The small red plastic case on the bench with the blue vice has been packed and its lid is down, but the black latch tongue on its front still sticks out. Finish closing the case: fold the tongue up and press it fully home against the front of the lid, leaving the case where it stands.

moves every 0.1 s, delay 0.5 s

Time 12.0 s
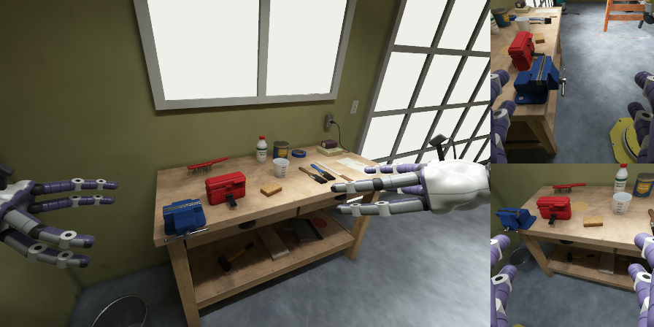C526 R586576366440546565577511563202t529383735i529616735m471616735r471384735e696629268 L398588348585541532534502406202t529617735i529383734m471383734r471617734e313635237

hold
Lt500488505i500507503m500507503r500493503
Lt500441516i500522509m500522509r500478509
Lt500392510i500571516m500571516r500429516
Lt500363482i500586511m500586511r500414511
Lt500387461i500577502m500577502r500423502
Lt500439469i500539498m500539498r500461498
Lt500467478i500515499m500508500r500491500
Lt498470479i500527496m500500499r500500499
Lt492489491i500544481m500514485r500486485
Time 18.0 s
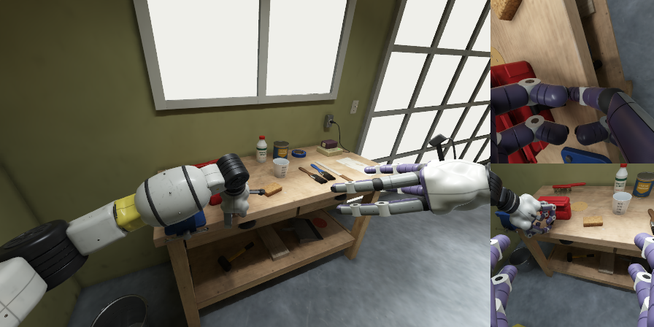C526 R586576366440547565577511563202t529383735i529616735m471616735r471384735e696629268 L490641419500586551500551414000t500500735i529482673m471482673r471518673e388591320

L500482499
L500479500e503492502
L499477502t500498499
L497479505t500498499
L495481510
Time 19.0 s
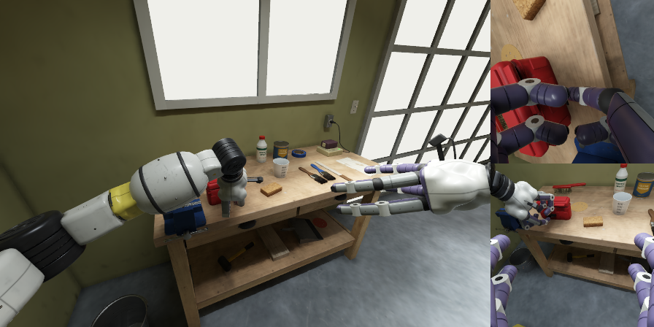C526 R586576366440546565577511563202t529383735i529616735m471616735r471384735e696629268 L488627422501586551500551414000t500500734i529482673m471482673r471518673e388584321

L495497511
L495498509
L496499507t501501500
L498499505
hold
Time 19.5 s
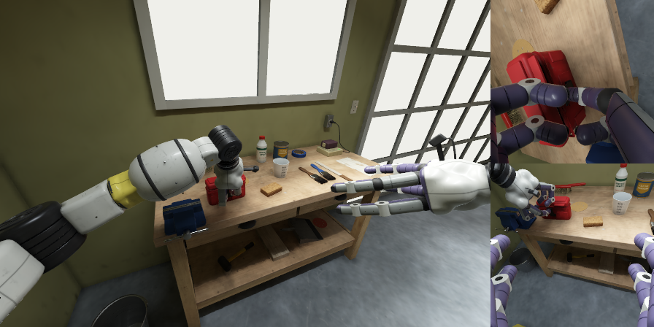C526 R586576366440546565577511563202t529383735i529616735m471616735r471384735e696629268 L484620429501586551500551414000t500499734i529482673m471482673r471518673e390579322

L500500501
hold
hold
L503497490e499503500
L506492479499500500500e497503499
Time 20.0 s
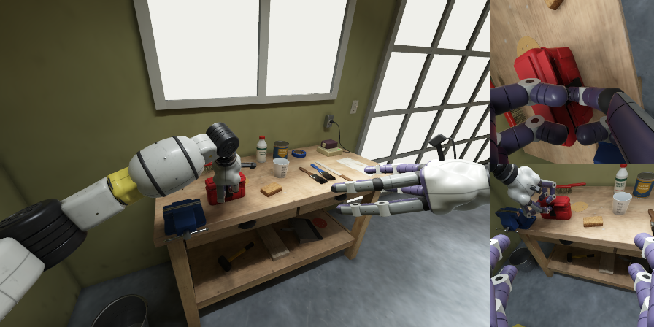C526 R586576366440546565577511563202t529383735i529616735m471616735r471384735e696629268 L483620433501586551500551414000t500500734i529482673m471482673r471518673e390577322

L506486469
L503481465498500500500
L498479463497500500500
L494476463496500501500
L491475464495500501500
L490475467e491490498
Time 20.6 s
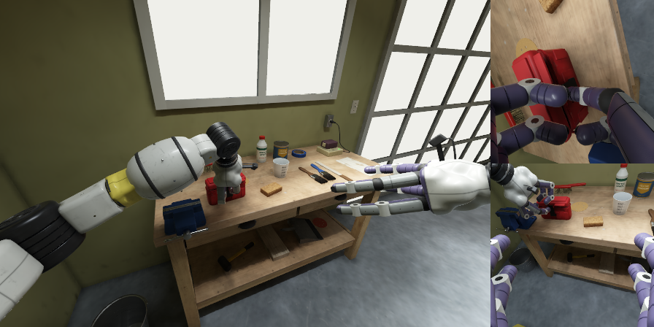C526 R586576366440546565577511563202t529383735i529616735m471616735r471384735e696630268 L484617428501586551500551414000t500500734i529482673m471482673r471518673e389578322

L488475468495500500500e488485497
Re501499501 L487476469e482470495
L489478474496499501500e481462493
L491484481e487466494
L495491490e493479496
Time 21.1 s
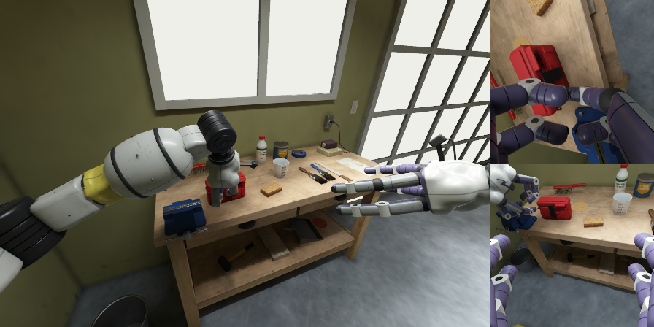C526 R586576366440546565577511563202t529383735i529616735m471616735r471384735e695630268 L482606408502587550500550413000t500500734i529482673m471482673r471518673e381574320

Le499492499
hold
hold
L500500500499500500500
L500500500
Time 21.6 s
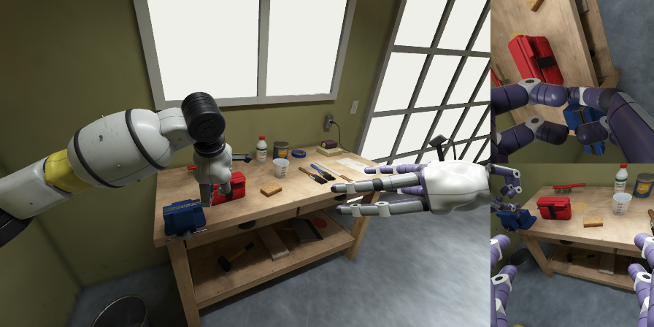C526 R586576366440546565577511563202t529383735i529616735m471616735r471384735e695630268 L476595395501588548500548412000t500500734i529482673m471482673r471518673e371561317

hold
hold
hold
hold
hold
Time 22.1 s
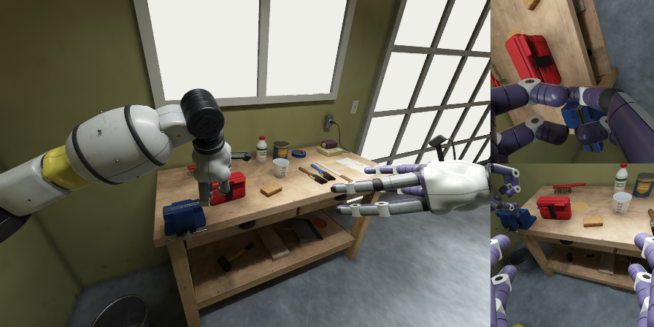C526 R586576366440546565577511563202t529383735i529616735m471616735r471384735e695630268 L476595395501589545501545411000t500500734i529482673m471482673r471518673e371559317

hold
hold
hold
hold
hold
